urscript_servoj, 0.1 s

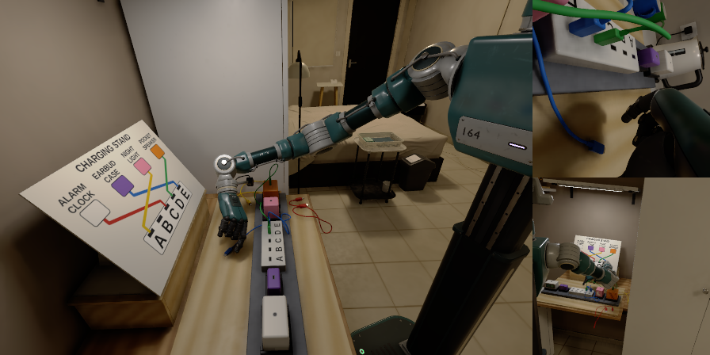R joints 38 40 -32 57 -82 78 49, 592 -262 54, 45 22 -87, -38 92 4, 53, tips 15 0 125, 15 92 125, 6 44 74, -10 40 66, -22 39 59. Torso joints 841. Base. Camera 628 282 556, -25 -84 -49, -95 31 -5
servoj([0.6638, 0.6939, -0.5599, 0.9871, -1.4323, 1.3672, 0.8546])
rq_move(113)
set_thumb([0.015, 0.000, 0.125])
set_index([0.015, 0.092, 0.125])
set_middle([0.006, 0.044, 0.074])
set_ring([-0.010, 0.040, 0.066])
set_little([-0.022, 0.039, 0.059])
set_torso([0.841])
set_base([0.000, 0.000, 0.0000])

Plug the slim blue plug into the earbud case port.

servoj([0.6662, 0.6863, -0.5591, 0.9688, -1.4266, 1.3760, 0.8026])
rq_move(146)
set_thumb([0.015, 0.009, 0.116])
set_index([0.015, 0.081, 0.113])
set_little([-0.021, 0.039, 0.059])
set_base([0.000, 0.000, -0.0006])
